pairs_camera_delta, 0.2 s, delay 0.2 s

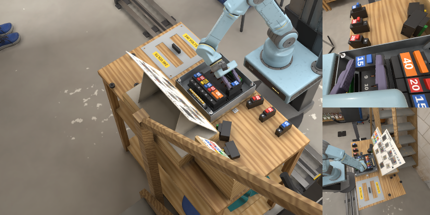R 308 -100 1839, 54 84 2, -81 52 -29, 43. Base. Camera 1613, -6 -54 -84

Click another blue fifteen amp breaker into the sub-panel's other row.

position x=+3 y=+5 z=+11 rotation rx=+0.4 ry=-0.1 rz=-0.6 grip=-9 | base forward=+0 left=+0 turn_left=+0.0
